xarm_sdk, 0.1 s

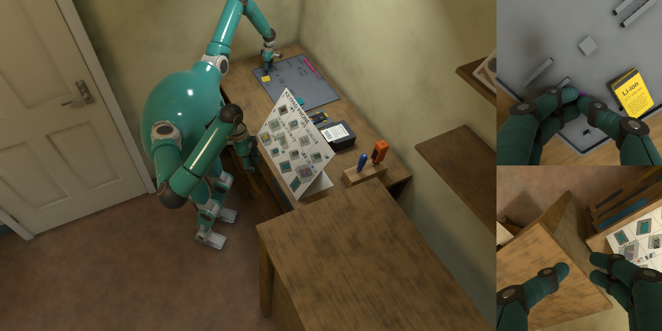R 391 -256 1236, 26 2 -97, -23 97 -4, 22, tips 0 -20 145, 12 19 146, -12 19 147. L 136 655 842, -2 -1 -100, 4 -100 1, 0, tips 0 6 145, 12 -9 147, -12 -6 146. Base. Camera 669 -943 2275, -23 53 -82, 93 35 -3
right.set_servo_cartesian([391.1, -256.0, 1236.0, -177.5, 14.9, -165.9])
right.set_gripper_position(148)
right.move_thumb(0.0, -20.0, 145.4)
right.move_index(11.5, 19.3, 146.1)
right.move_middle(-11.5, 19.0, 146.5)
left.set_servo_cartesian([135.8, 655.3, 841.5, 179.6, 1.1, 2.2])
left.set_gripper_position(0)
left.move_thumb(0.0, 6.3, 145.3)
left.move_index(11.5, -8.9, 147.2)
left.move_middle(-11.5, -5.7, 146.5)
base.move(0.0, 0.0, 0.0)

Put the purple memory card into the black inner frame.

right.set_servo_cartesian([391.2, -255.7, 1236.1, -177.5, 14.9, -165.9])
right.set_gripper_position(150)
right.move_thumb(0.0, -19.6, 145.5)
right.move_index(11.5, 18.7, 146.3)
right.move_middle(-11.5, 19.2, 146.6)
left.set_servo_cartesian([135.3, 653.0, 838.5, 179.1, 1.4, 2.1])
left.set_gripper_position(3)
left.move_thumb(0.0, 3.4, 144.3)
left.move_index(11.5, -4.9, 145.2)
left.move_middle(-11.5, -4.1, 145.5)
